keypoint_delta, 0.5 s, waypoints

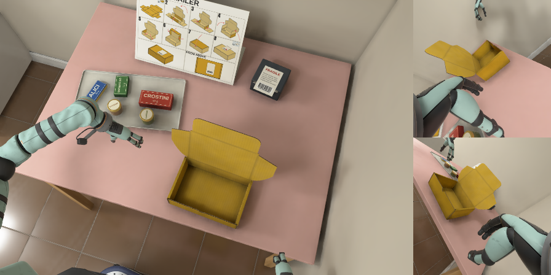R 197 1117 53, 0 99 16, 1 -16 99, 35, tips 13 16 104, 17 63 105, 3 63 105. L -273 1166 461, 0 100 0, -99 0 16, 77, tips 13 6 105, 18 -85 106, 3 -84 106. Base. Camera 2080, 0 93 38, 100 0 0

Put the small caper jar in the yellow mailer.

R500500501499501495499499504t500499501i500500500m500499500 L500500500504501500495501501t500499500i500500500m500500500 B563534478
